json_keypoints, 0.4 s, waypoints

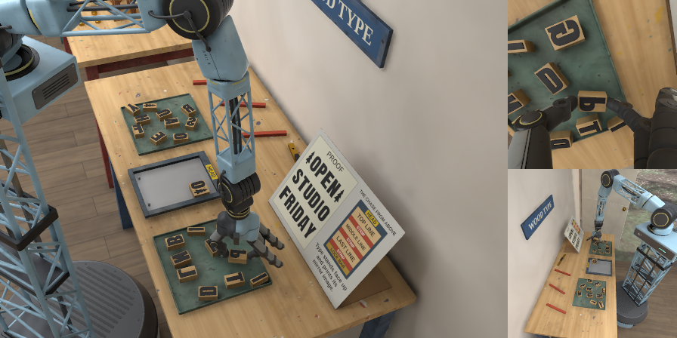R 192 -581 908, 1 -3 -100, 43 -90 3, 48, tips 0 -37 176, 30 116 164, 0 34 178, -30 114 166. Base. Camera -603 -1003 2139, 64 31 -71, 49 -87 5
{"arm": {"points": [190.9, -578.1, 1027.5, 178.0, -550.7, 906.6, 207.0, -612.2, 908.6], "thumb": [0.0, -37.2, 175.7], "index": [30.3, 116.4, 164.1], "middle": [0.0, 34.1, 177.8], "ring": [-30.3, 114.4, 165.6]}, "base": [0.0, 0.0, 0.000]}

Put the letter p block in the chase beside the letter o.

{"arm": {"points": [217.8, -541.0, 1060.9, 215.9, -518.7, 940.0, 220.8, -571.4, 941.8], "thumb": [0.0, -35.3, 176.1], "index": [30.3, 120.1, 160.9], "middle": [0.0, 30.9, 177.9], "ring": [-30.3, 119.8, 160.5]}}
